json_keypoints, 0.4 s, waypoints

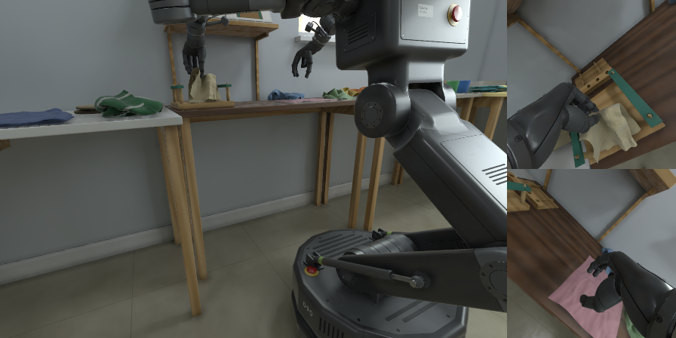R 499 -40 902, 14 3 -99, 97 21 14, 47, tips 15 16 124, 24 78 125, 6 78 125, -10 40 66, -21 39 60. L 539 402 905, 0 -1 -100, -100 -1 0, 0, tips 17 -39 124, 22 -52 126, 5 -50 125, -13 -47 121, -27 -49 109. Base. Camera -452 625 848, 87 -38 -32, -41 -91 -3
{"right": {"points": [482.7, -43.9, 1021.0, 466.9, -47.0, 897.5, 531.7, -32.8, 907.0], "thumb": [14.9, 15.8, 124.3], "index": [24.1, 77.7, 125.4], "middle": [6.2, 77.9, 125.4], "ring": [-9.8, 40.2, 65.8], "little": [-21.1, 39.0, 59.9]}, "left": {"points": [539.1, 402.5, 1024.8, 528.9, 401.6, 904.8, 548.9, 401.7, 904.8], "thumb": [16.5, -39.0, 124.1], "index": [22.4, -52.3, 126.2], "middle": [4.6, -49.7, 124.9], "ring": [-12.6, -47.2, 121.3], "little": [-27.1, -48.6, 109.5]}, "base": [0.0, 0.0, 0.000]}

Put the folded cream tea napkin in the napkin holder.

{"right": {"points": [482.5, -44.0, 1021.2, 466.8, -47.2, 897.7, 531.4, -33.0, 907.2], "thumb": [15.0, 15.6, 124.3], "ring": [-9.9, 40.3, 65.7], "little": [-21.2, 39.4, 59.6]}, "left": {"points": [586.8, 403.1, 992.6, 577.4, 402.2, 872.5, 597.4, 402.3, 872.6], "thumb": [17.5, -58.9, 115.7], "index": [19.8, -37.7, 120.1], "middle": [4.6, -44.8, 122.1], "ring": [-12.5, -47.8, 122.1], "little": [-27.0, -48.5, 109.5]}, "base": [0.1, 0.1, 0.000]}
